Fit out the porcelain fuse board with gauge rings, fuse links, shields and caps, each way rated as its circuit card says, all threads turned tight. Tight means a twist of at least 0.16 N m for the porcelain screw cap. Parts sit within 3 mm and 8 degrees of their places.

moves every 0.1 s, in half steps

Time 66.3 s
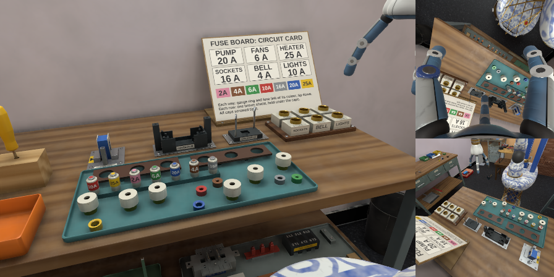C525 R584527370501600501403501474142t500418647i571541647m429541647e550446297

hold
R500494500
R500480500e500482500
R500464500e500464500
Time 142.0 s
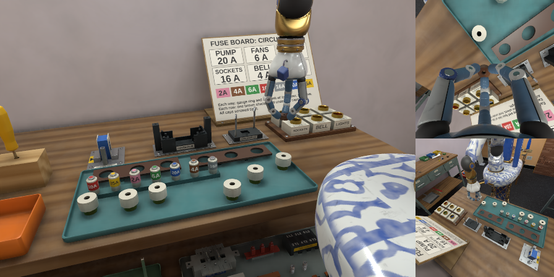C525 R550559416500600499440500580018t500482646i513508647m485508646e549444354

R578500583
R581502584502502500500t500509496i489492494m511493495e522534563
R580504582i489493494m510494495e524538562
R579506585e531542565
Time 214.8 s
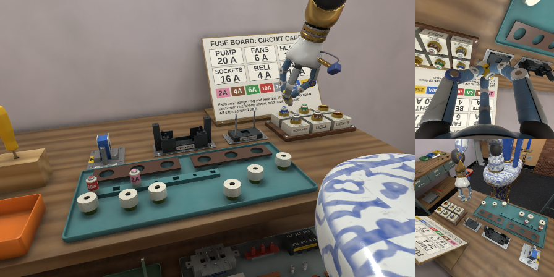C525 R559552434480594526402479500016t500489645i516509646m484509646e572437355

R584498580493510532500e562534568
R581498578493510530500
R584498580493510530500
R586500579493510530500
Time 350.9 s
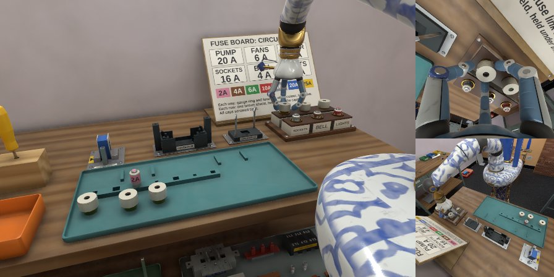C525 R563572464500600500586500550044t500470646i526515646m474515646e555480388

R500500500500388500500
R500500500502386500500
R500498500502384502500
R502498500500386502500
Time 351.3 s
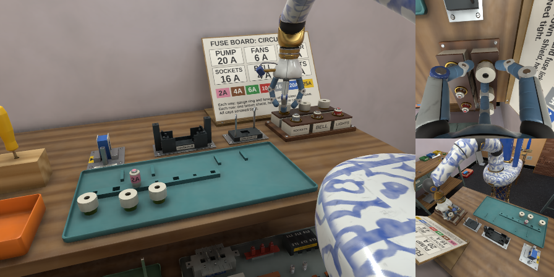C525 R563572465500600501522499598045t500469647i526515646m473516647e559478388

R500498500500386500500
R498498500500386500500
R500498500500386500500
R502500500500386502500e517496502
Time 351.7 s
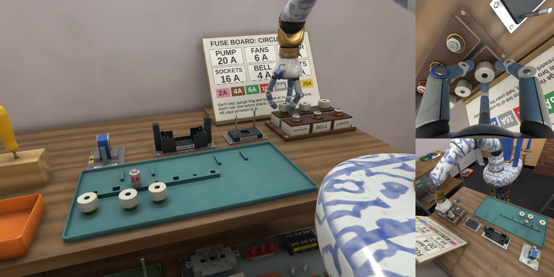C525 R563572464500600500443500582045t500469647i526515646m473515647e564476389

R500500500500386502500
R500500500502386500500
R500498500502386500500
R502498500500386500500
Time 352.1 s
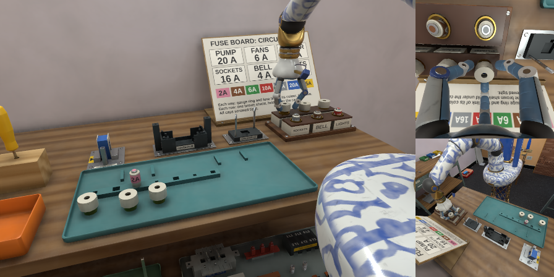C525 R563572464500600500401500514045t500469647i526515646m473515647e568475390

R500498500500386500500
R500498500500386500500t500501500m501499500
R500498500500386502500t500506500i496498501m505497500
R500500500500386502500
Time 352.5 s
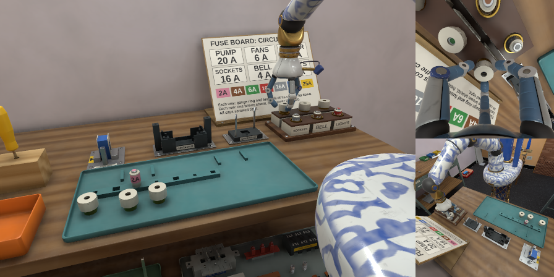C525 R563572464500600500423500436043t500470647i526515646m474515647e573475391

R500500502502414500500t500506500i496498500m505497500
R500498500502460500500i495497500m505497500
Rt500500499i495497500m501500500
Rt500500499
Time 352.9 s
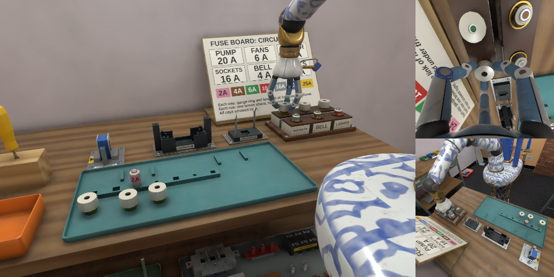C525 R563572465500600500453500412035t500474647i522512647m478512647e576475391

R500500500t500507498i494497497m508496497
R500500500500528500500t500515495i486492492m517491492
R500502500500572500500t500517494i483490490m520489490
R500500498498604500500
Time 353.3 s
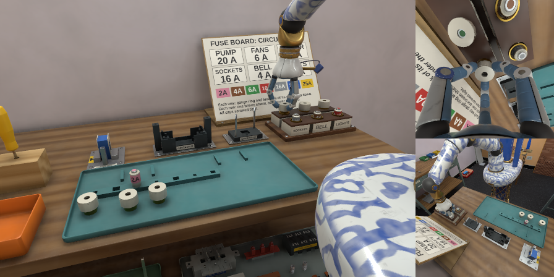C525 R563572465500600500426500432031t500476647i521511646m480512647e574475391

R500500498498614500500t500517493i480490490m520487489e470502496
R500500498498614500500t500519491i478489488m522486487
R500500498500614500500t500520490i476488486m524484485
R500502498498616500500
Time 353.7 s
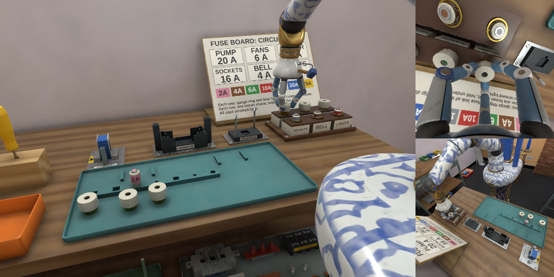C525 R563572465500600501400500509031t500477646i520512646m479512647e569475390

R500502498498616500500t500519491i476487486
R500502498498614498500
R500502498498614498500
R500502498498614500500
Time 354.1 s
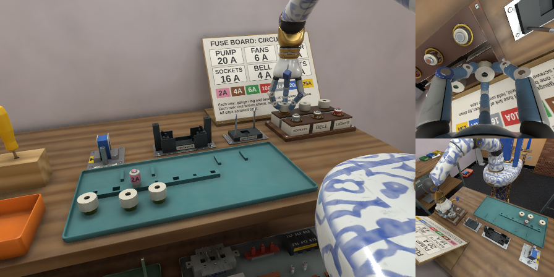C525 R563572465500600500431500572031t500477646i520512646m479512646e564476389

R500502498498614500500
R499502496498614500500e472510496
R499502496498616498500
R499502496498614498500
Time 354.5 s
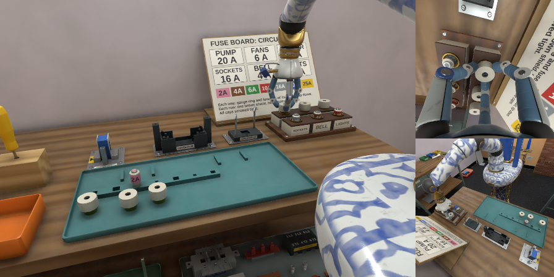C525 R563572465500600500517500598031t500477646i520512646m480513646e559478389

R499504496498614500500m523483486
R499504496500614500500
R499504496498616498500
R501504496498614498500
